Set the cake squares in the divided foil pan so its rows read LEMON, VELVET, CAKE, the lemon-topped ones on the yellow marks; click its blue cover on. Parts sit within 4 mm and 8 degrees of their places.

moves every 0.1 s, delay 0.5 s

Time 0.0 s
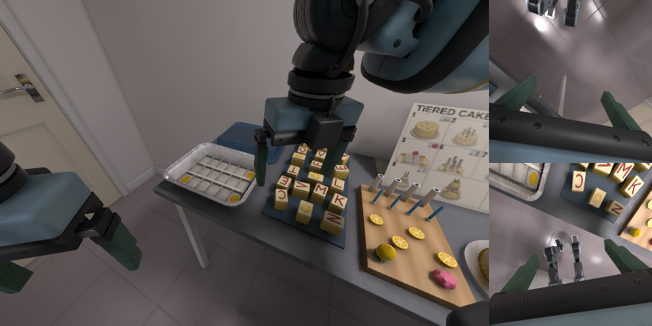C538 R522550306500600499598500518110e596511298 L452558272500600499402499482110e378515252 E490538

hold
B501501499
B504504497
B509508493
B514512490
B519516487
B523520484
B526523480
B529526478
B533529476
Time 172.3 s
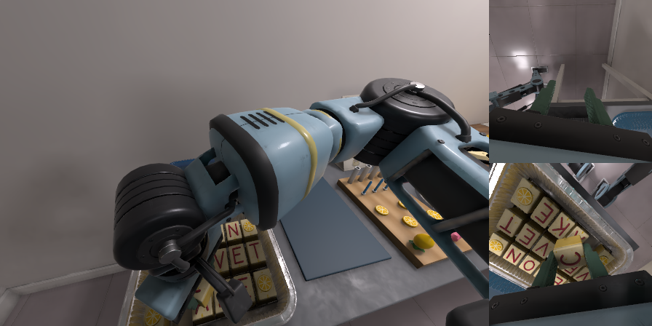C538 R477589276500600500474500403043e546527309 L397579269500600500502500600050e357544205 E490538

R498502499500496500500
R500500500
hold
R501500500
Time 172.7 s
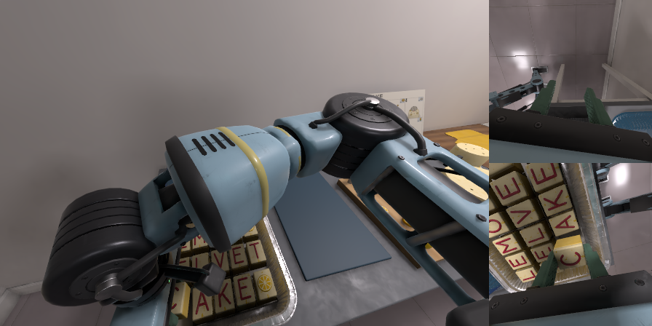C538 R469593273500600500519500402043e537531307 L397579269500600500502500600050e357544205 E490538

R501506499
R501514499
R500518500
R500518500
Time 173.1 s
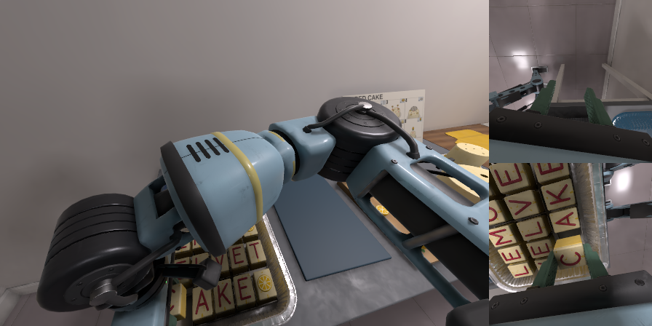C538 R468594273500600500523500403043e537531307 L397579269500600500502500600050e357544205 E490538

R500516500
R500514500
R500511500
R500509500
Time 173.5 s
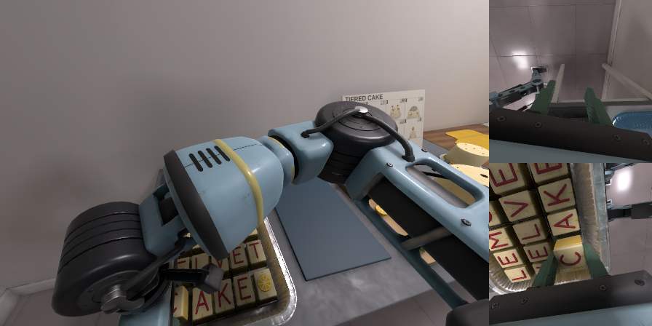C538 R469599272500600500522500403043e537534307 L397579269500600500502500600050e357544205 E490538

R500506500
R500504500500500500512
hold
hold
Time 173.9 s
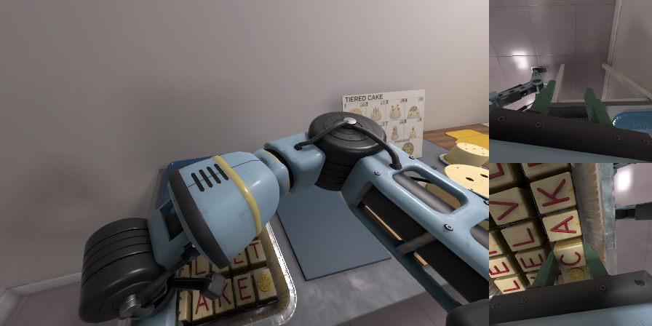C538 R469605272500600500522500403043e536538307 L397579269500600500502500600050e357544205 E490538

hold
hold
hold
R500493500 L505501502
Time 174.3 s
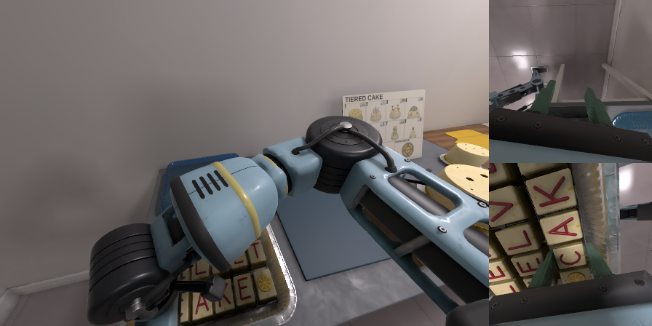C538 R469607272500600500522500403055e536539307 L397579269500600500502500600050e357544205 E490538

R500485501 L510501503500499500500
R501476501 L515502505500498500500
R503469501500500500497 L520503506500497500500
R509463506 L525504508500496500500
R519462512 L529504510500495500500
R534471521500500499497e540484507 L534505512500494500500e505498535
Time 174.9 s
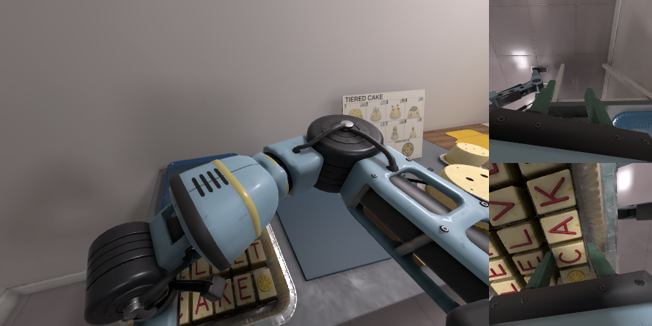C538 R469604273500600500522500403055e536537307 L399579269500600500501500600050e357544207 E490538

R545484529e552490508 L538505513500493500500
R550493532 L539505513500493500500
R550498531 L537505512500493500500
R546500528 L532504510500494500500
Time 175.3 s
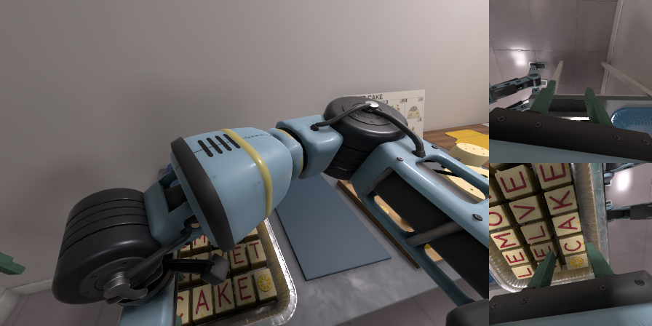C538 R473589275500600500522500403052e543529308 L409580273500600500495500600050e358545218 E490538

R540501525 L527504509500495499500
R532501521 L522503507500496499500
R526500516 L517503506500496500500
R518500511500500500500 L512502504
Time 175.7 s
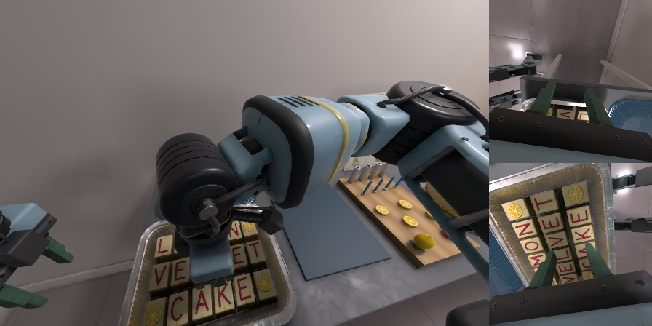C538 R493584288500600500522500403049e567528311 L425583278499600500485500599050e363544236 E490538

R511500508 L508501503500499500500
R505500504 L504501502
hold
R500500500 L500500500
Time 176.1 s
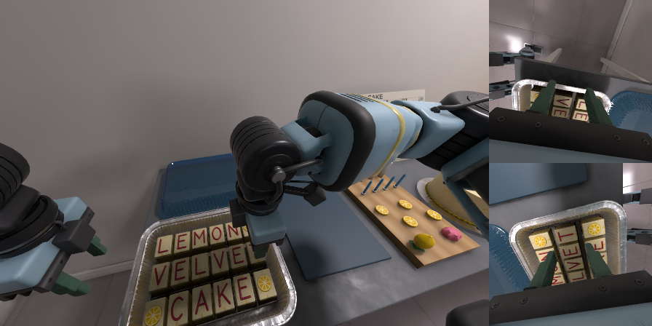C538 R508584297500600500522500403049e584531309 L435584281500600500478500598050e368545247 E490538

hold
E502501
E518510
E542524
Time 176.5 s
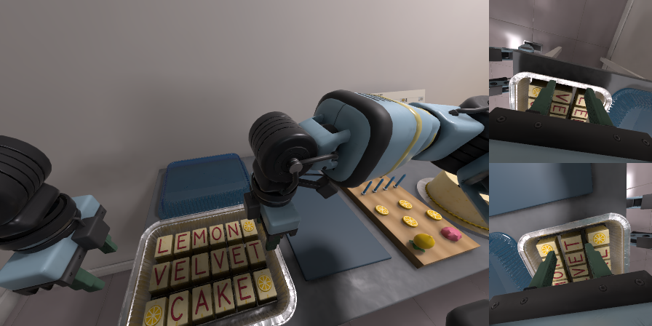C538 R512584299500600500523500403049e588531308 L438584282500600500477500597050e369545250 E490538

E563536
E565537
E546526
hold
hold
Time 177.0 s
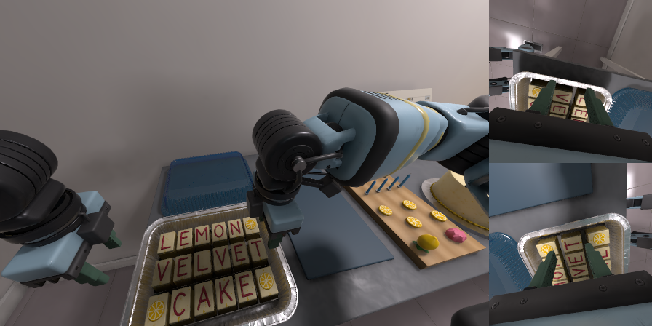C540 R516584299500600500516500401049e593531303 L441584286500600500484500599050e371544258 E493540

hold
hold
hold
hold
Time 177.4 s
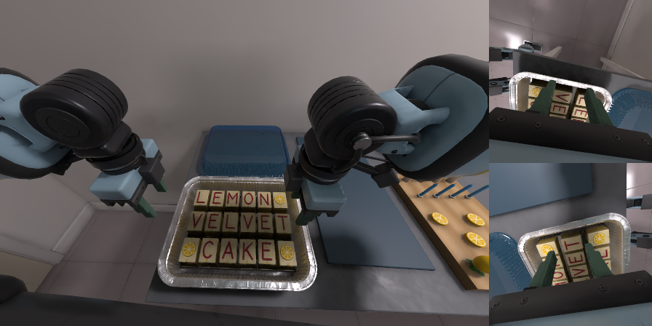C548 R530582295500600500494500400049e606529282 L454582299500600500506500600050e380542288 E506548

R502500506e501498499 L500500505
R503501513e502499499 L500501512
R505502520e500501500 L501502519e504498503
R506502525 L502503524
R508502532500499500500 L502502531
R510503538 L502503536500499500500
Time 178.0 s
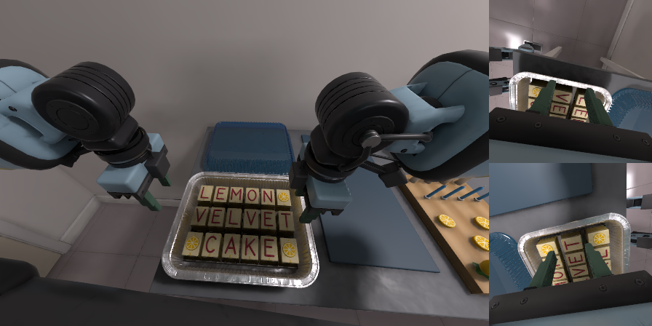C548 R531582295500600500493500400049e606528281 L455582300500600500507500600050e380542289 E507548

R511504544 L502504542
R512504549 L503505547
R513504552 L503505551500500499500
R514505553500499500500e484502509 L503505552500499499500e521499514
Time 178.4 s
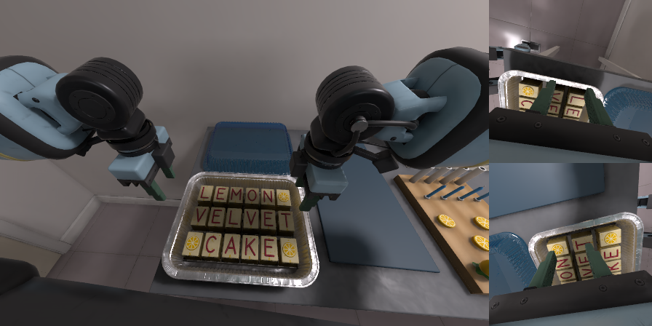C548 R533582304500600500493500400049e606530281 L455583309500600500507500600050e382542291 E507548

R513507553 L503507552e523498514
R513507553501499500500 L503509551e527500515
R512511550 L503513548e528504514
R511514547 L502515544501499500500e528504513
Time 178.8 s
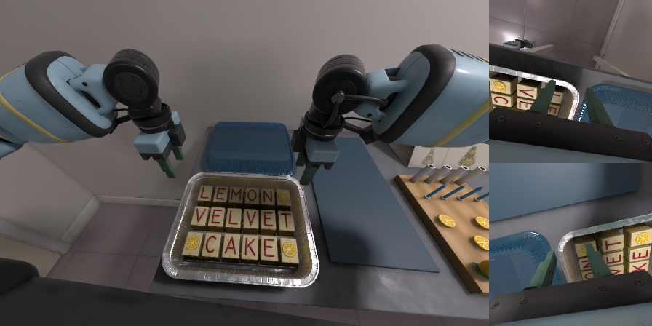C548 R538584324500600499494499400049e602533284 L456584328500600499506501600050e389544296 E507548

R509515541 L502516538e526504511
R508514535 L502514532e524503509
R506512528501499500500 L502512525
R504510522 L501510520
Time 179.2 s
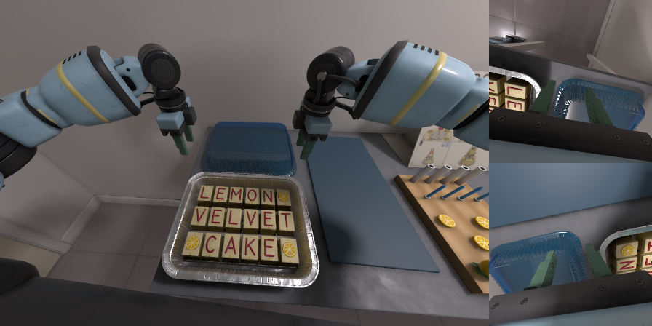C548 R544587347500600499495499400049e592535289 L458588350500600499505501600050e401544302 E507548

R503507516 L501508514
R502505510 L501504509
R501502505 L501502505
hold
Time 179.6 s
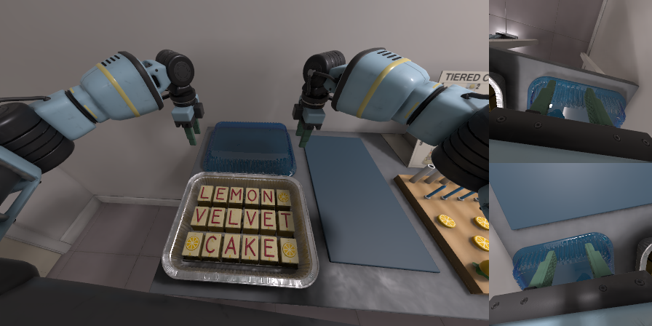C548 R549594363500600499495499400049e578539294 L458594366500600499504501600050e411546306 E507548

hold
hold
R500502494500501500540 L501502506501500500540
R500504486499501500500 L502505512502501500500
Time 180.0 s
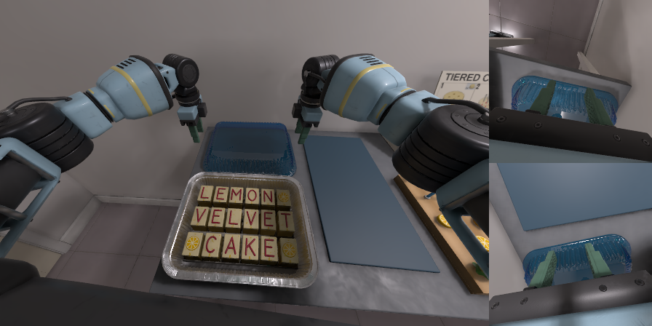C548 R550596369500600499496499400049e570541295 L459597371500600500504500600050e416546308 E507548

R502507479497502500500 L503508517503503500500
R502509476495504500500 L503510519505504500500
R500512478494505501500 L503513517506504499500
R499515483494505501500 L503515513506504499500
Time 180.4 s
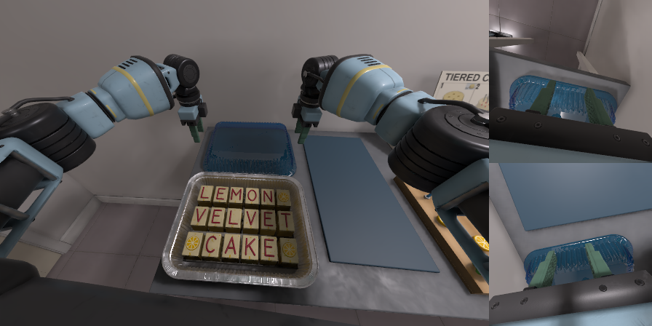C548 R550597369500600500496500400051e572541295 L459598373500600500504500600058e417547308 E507548

R499517490495504501500 L502515508505504500500
R499516495496503500500 L501514504504502500500
R498514498 L501512502502501500500
R498512499 L501510500
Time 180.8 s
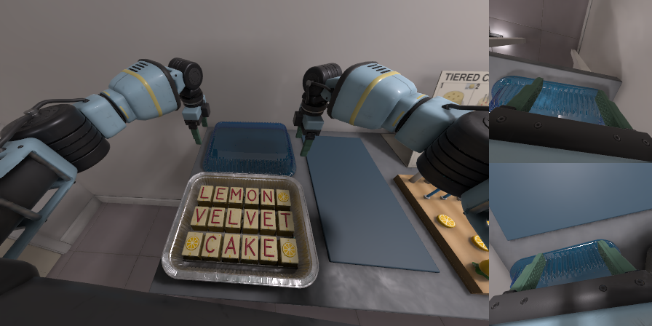C548 R550601359500600494491494401089e582542293 L460602380501600507510493599090e422548309 E507548

R500509501 L501508500
R500506501 L500506500
R498504500 L501503500
R497502500 L503501500
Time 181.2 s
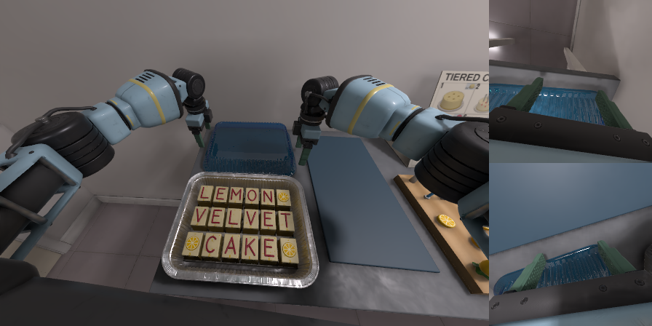C548 R550607356499599488486488402089e582546293 L461608382502599512513488598090e422552309 E507548

R497500500 L504500500
R497500500 L503500500
R497500500 L503500500
R497500500
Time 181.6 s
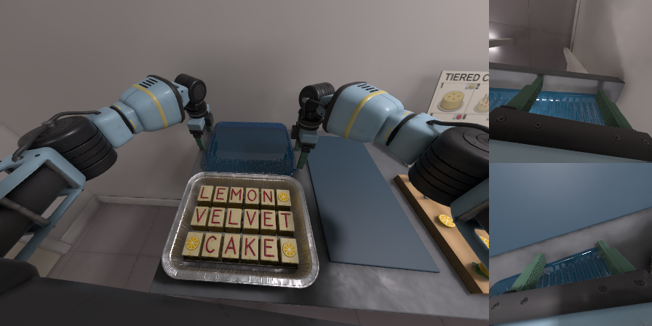C548 R549610356499599488486488402089e581548293 L461611382501599512514488598090e423553309 E507548

L503500500
hold
R498500500 L503500499
R497500500
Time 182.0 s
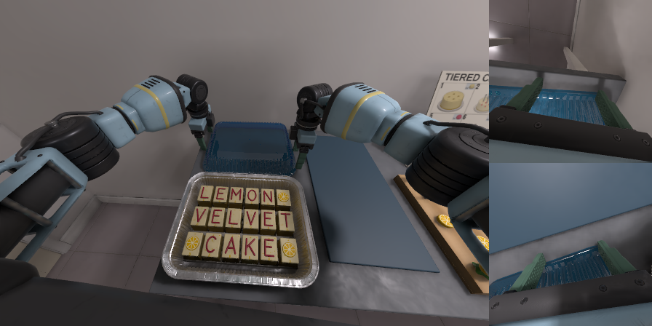C548 R548611357499599488486488402089e580548293 L462611382501599512514488598090e424553309 E507548

L502500500
L503500500
R498500500
hold
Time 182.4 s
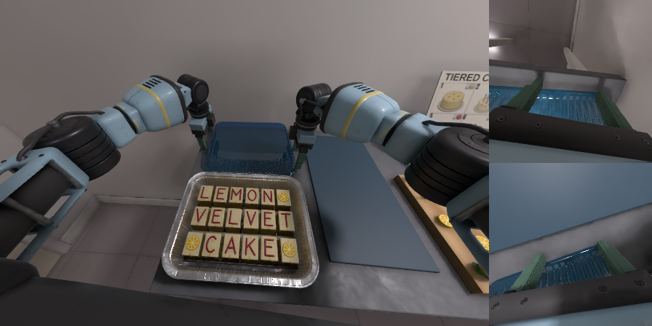C548 R548611357499599488485488402089e580548293 L463611382501599512514488598090e424553309 E507548

L503500500
R497500500
hold
hold
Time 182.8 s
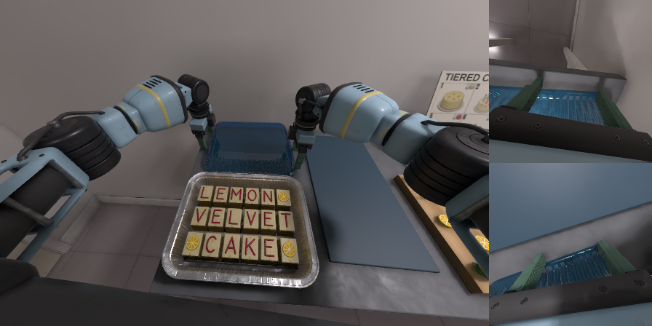C548 R548611357499599488485488402089e580548293 L463611382501599512514488598090e424553309 E507548

L503500499
R497500499
L503500500
hold
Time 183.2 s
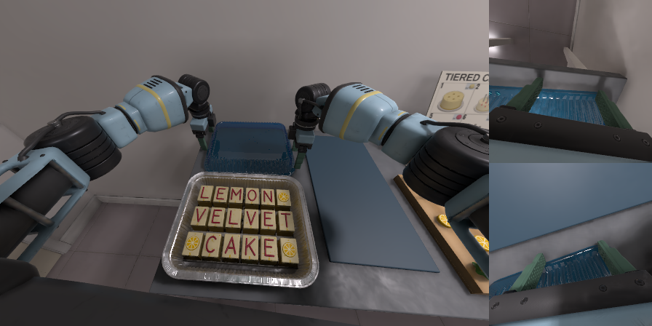C548 R547611357499599488485488402089e579548294 L463611382501599512514488598090e425553309 E507548

hold
R497500500
L502500500
L503500500
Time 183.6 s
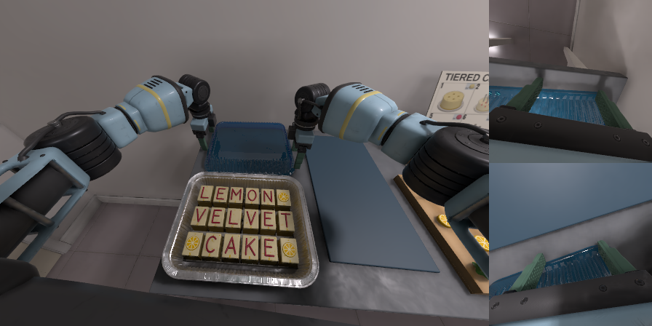C548 R547611357499599488485488402089e579548294 L464611382501599512514488598090e425553309 E507548

R497500500
hold
L503500499
hold
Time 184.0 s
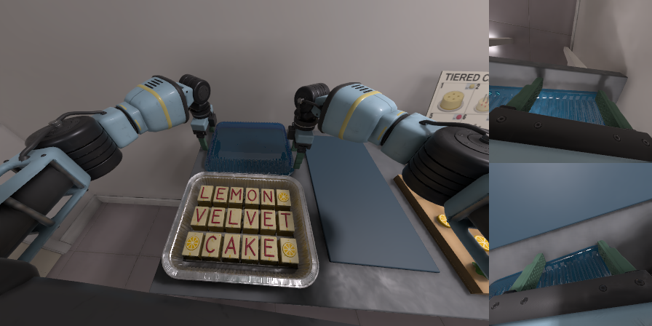C548 R547611357499599488485488402089e579548294 L464611382501599512514488598090e425553309 E507548

R497500500 L503500500
hold
R497500499 L503500500
R497500499
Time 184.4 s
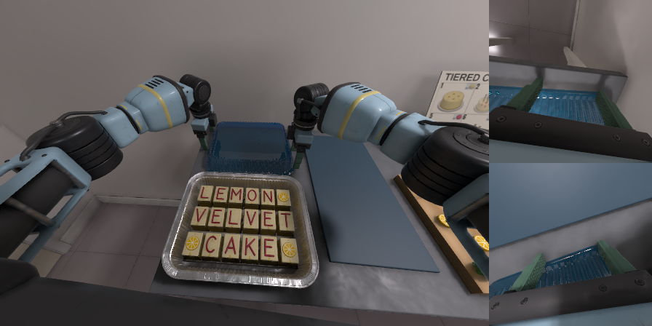C548 R547611357499599488485488402089e579548294 L464611382501599512514488598090e425553309 E507548

R497500500
hold
hold
hold
R499500499
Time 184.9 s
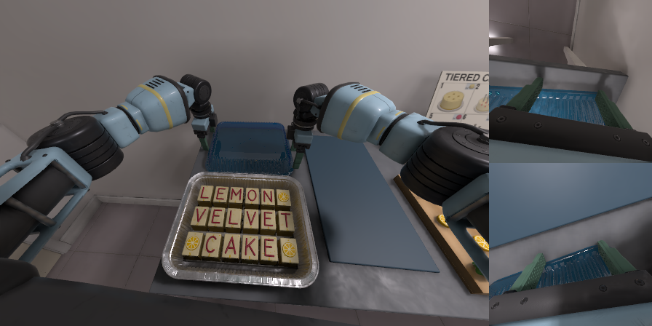C548 R546611357499599488485488402089e579548294 L465611382501599512514488598090e426553309 E507548

R500499499 L500499500
R500494500 L500494499
R500487500 L499487499e495491500
R500479500 L499479500e497486501
R501472500 L500472500
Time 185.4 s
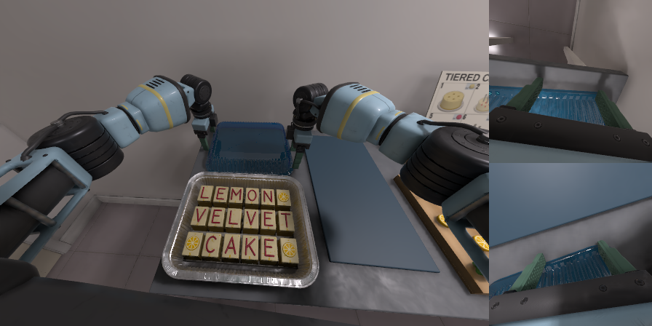C548 R546611357499599488486488402089e579548294 L465611382501599512514488598090e426553309 E507548

R501468498501500500500 L500468498499500500500
R500468495 L499468495
R499476484501500500500 L498475485499500500500
R497486473 L498486474
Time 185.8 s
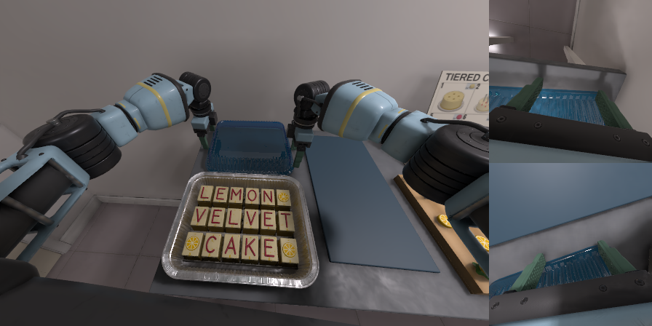C548 R546607356499599488486488402089e579545294 L465607382501599512514488598090e424549309 E507548

R497494466 L498494467499500500500
R496498465501500500500 L498499465e470501492
R496500464 L497501465e471500491
R497501464 L497501465499500499500
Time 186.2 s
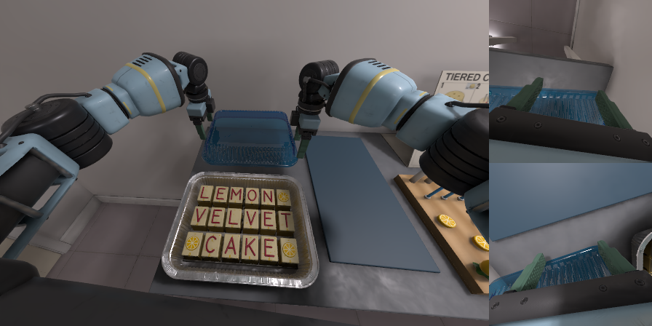C548 R546593355499599489486489402089e584538292 L464594380501599511514488598090e421544309 E507548

R497501464 L497501465
R497500464 L497500465499501500500
R497500464499501501500e516496490 L497501464
R497500464 L497501465
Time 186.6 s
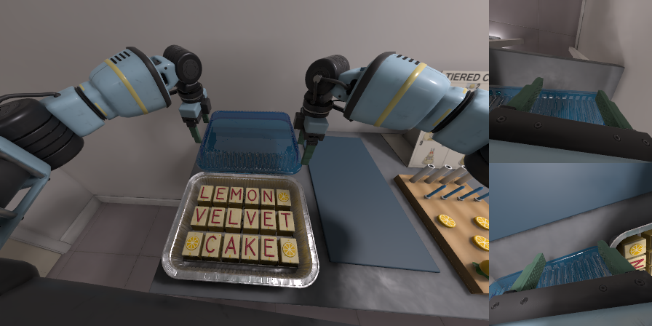C548 R545591341499600491485491401089e597537287 L463592366501599511514489598090e407544305 E507548

R497500464 L497501465
R497501465 L497501465
R497500465 L497500465e484498490
R497500465 L497500466e484497490
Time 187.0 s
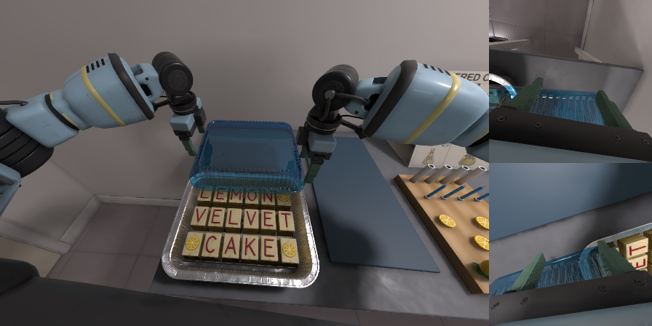C548 R543591325499600491485491401089e606536282 L462591351501599510515490598090e397545301 E507548

R497500465 L497500466
R497500466 L497501467
R497500470 L497500470
R498500473 L497500473
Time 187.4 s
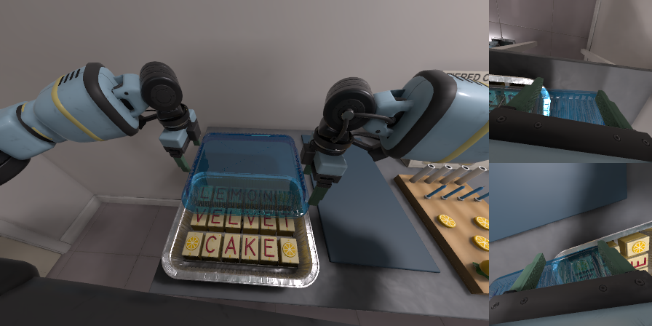C548 R542591309498600491485491402089e612536278 L461592336502599510515490598090e390546296 E507548

R498500476e502496497 L498501477500501500500
R498501479 L499502480
R498502483500501500500 L499502484
R499504487 L499504488
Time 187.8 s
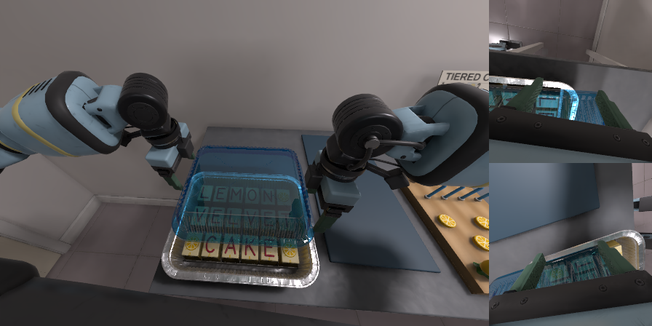C548 R541591294498600491485491402089e615536275 L459591321502599510515490598090e384546292 E507548

R499504492 L499504493
R499504496 L500504496
R499503499 L501503499
hold
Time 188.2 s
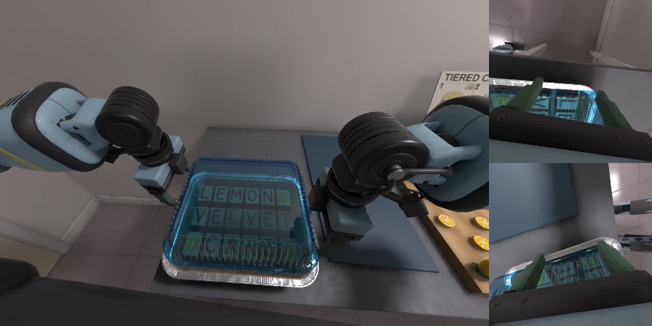C548 R540592284499600491484491402089e616536274 L458592311502599510516490598090e382547290 E507548

hold
R497500501500498501500
hold
R497501501 L504501500
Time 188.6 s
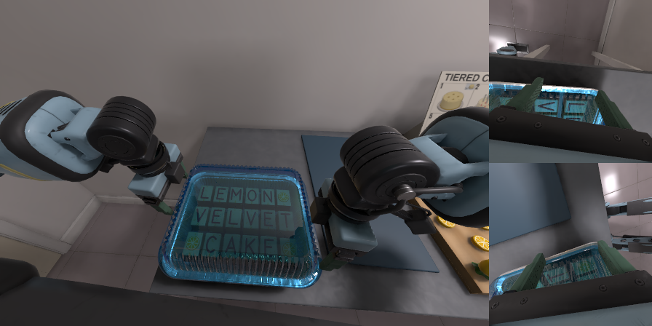C548 R540593281499600491483491402089e617536274 L457594308501600510516490598090e381547289 E507548

R497503501 L504503500
R497505501 L503504501
R497505501 L503505501
R497504501 L503505501
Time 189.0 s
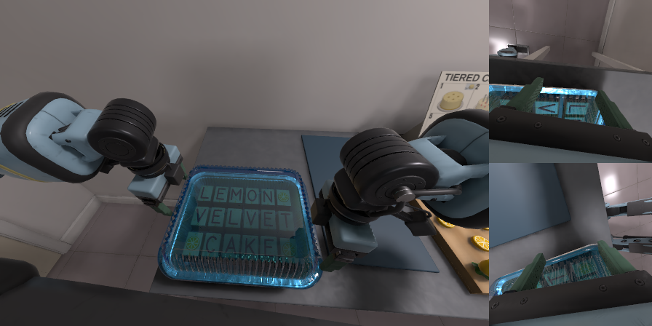C548 R541593281500600490482491402089e617536274 L457594308500600510517490598090e381547289 E507548

R497504501 L503505501
R497505501 L503505501
R497505501 L503505500
R497505500 L503505500
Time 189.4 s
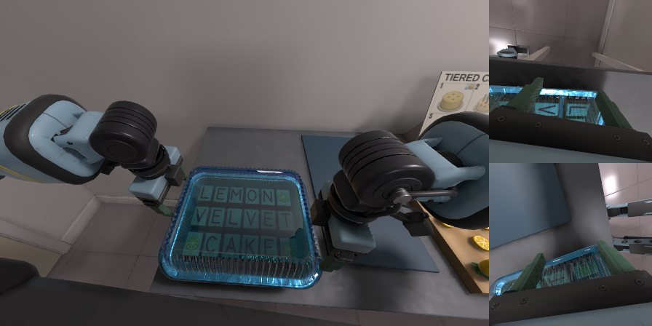C548 R541595281500600490482491402089e617538274 L456596308501600510517490598090e381548289 E507548

R497506500 L503507501
R497506501 L503506501
R497505501 L503505501
hold
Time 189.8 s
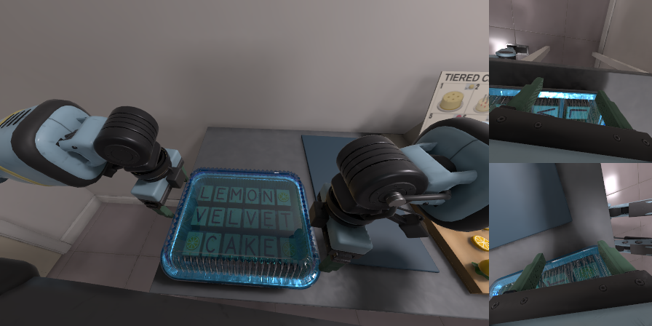C548 R541597281500600491482491402089e617539274 L456597308501600510517490598090e380549289 E507548

L503505501
hold
hold
R497503501 L503503501
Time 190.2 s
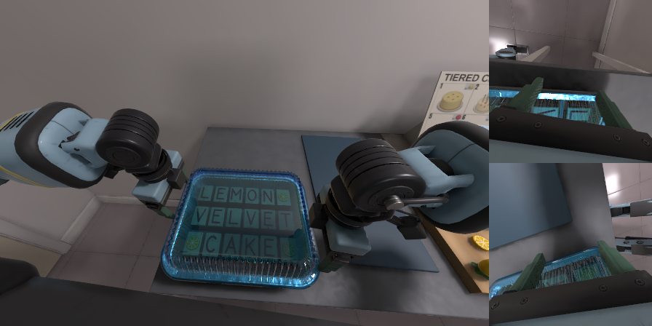C548 R541598281500600491482491402089e617539274 L456598308501600510517490598090e380550289 E507548

R497502501 L503502501
R497500501 L503500501
R497499501 L503499501
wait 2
R502499500 L499499501
R505497500 L495497501
R507489500 L493489500
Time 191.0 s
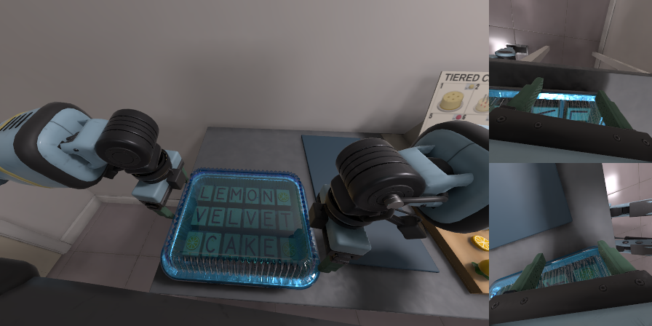C548 R541597281500600490482490402089e617539274 L456598308501599510517490598090e380549289 E507548

R507481500 L494481500
R506473500e505482494 L495472501e497483498
R504467500 L495466500
R504464500 L496463500
R504464500 L496464500
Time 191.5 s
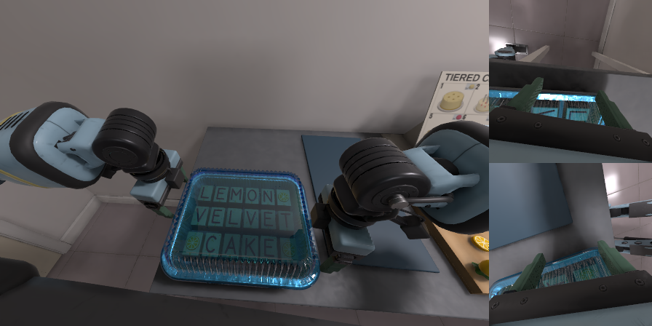C548 R542596281499600490484490402089e619538272 L455597308502599510516490598090e378549287 E507548

R504468500 L497469500
R503474499 L498475500
R501482500 L498481500
R501488500 L498487500
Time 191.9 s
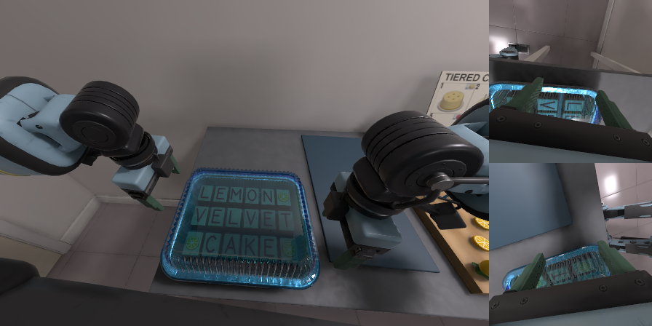C548 R545584281499600491484491402089e621531269 L453584308502599510516490598090e377541287 E507548

R500494500 L499494500
R500498500
hold
hold
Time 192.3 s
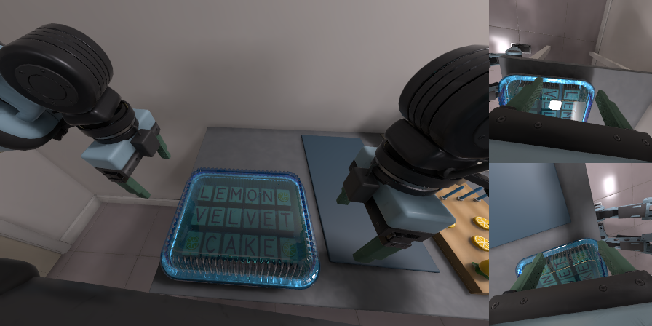C548 R546571281498600491484491402089e621525268 L452572309502599510516490598090e378537287 E507548

hold
hold
hold
hold
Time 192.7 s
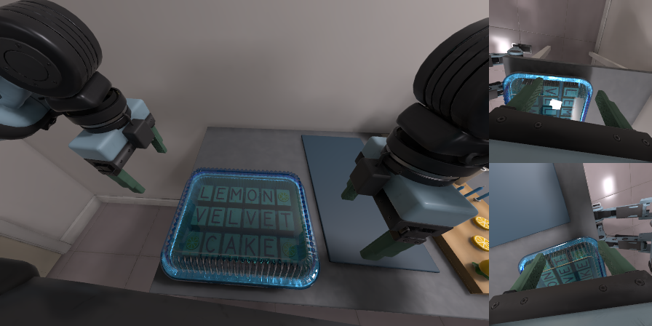C548 R546568281499600491484490402089e621525268 L451569309502599510516490598090e378536287 E507548

hold
hold
hold
hold
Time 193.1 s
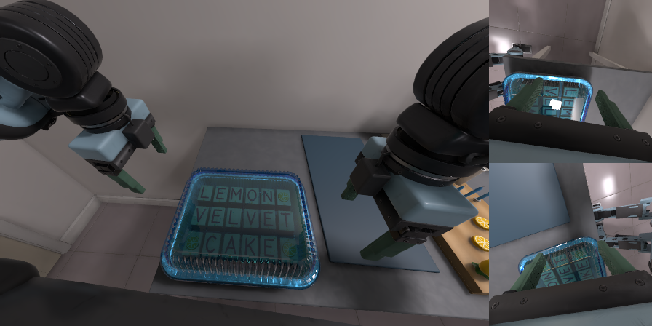C548 R546568281499600491484490402089e621525268 L451569309502599510516490598090e378536287 E507548

hold
hold
hold
hold
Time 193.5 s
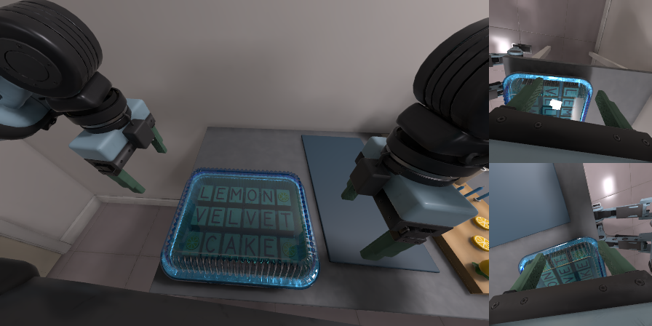C548 R546568281499600491484490402089e621525268 L451569309502599510516490598090e378536287 E507548

done
